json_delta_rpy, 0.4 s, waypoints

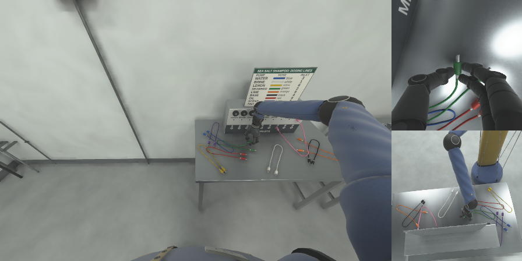R 904 -487 889, 0 -2 -100, -90 -43 1, 9, tips 0 -16 176, 15 18 177, -15 14 178. Base. Camera 142 -10 1748, 73 -1 -69, -1 -100 0

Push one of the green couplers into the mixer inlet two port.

{"arm": {"position": {"x": -0.8, "y": 0.4, "z": -4.0}, "rotation": {"roll": 0.1, "pitch": -0.2, "yaw": -18.7}, "grip": 0.00, "thumb": {"thumb_x": 0.0, "thumb_y": 24.8, "thumb_z": -12.4}, "index": {"index_x": 0.0, "index_y": -19.3, "index_z": -7.6}, "middle": {"middle_x": 0.0, "middle_y": -20.1, "middle_z": -8.5}}, "base": {"forward": -0.2, "left": 0.5, "turn_left": 0.0}}
